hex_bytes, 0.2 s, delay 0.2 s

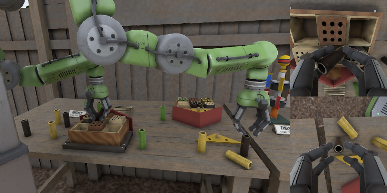R 354 298 563, 0 100 0, -99 0 16, 22, tips 18 -19 147, 18 19 146, -18 19 146, -18 -19 146. L -213 305 729, -3 100 2, -99 -3 16, 18, tips 18 16 146, 18 -17 147, -18 -16 146, -18 16 146. Base. Camera 404, -1 29 96, 100 2 0

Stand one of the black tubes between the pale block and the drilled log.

800800800800800800D2C8008008008008008008008008008008008007FF8227D7800800800DE4800800800800800800800800800800800800800800800
